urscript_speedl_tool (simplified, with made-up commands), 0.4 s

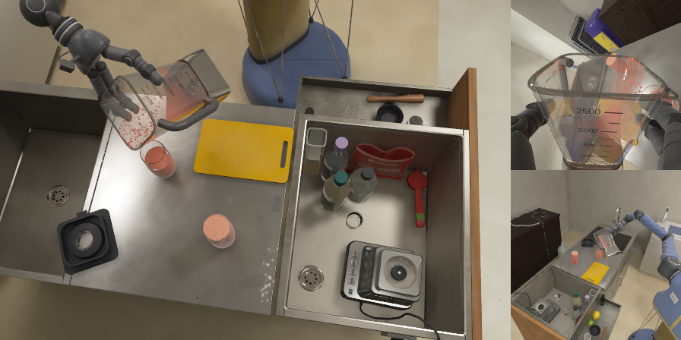R -310 843 475, 69 49 -53, -63 77 -10, 126, tips 0 -74 177, 15 75 178, -15 73 178. Camera 2041, -6 94 33, 100 6 0

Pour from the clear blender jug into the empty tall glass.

speedl(in_tool([0.163, -0.089, -0.020, -0.39, 0.21, -0.33]), a=5)
rq_move(69)
set_thumb([0.000, 0.000, 0.000])
set_index([0.000, 0.000, 0.000])
set_middle([0.000, 0.000, 0.000])
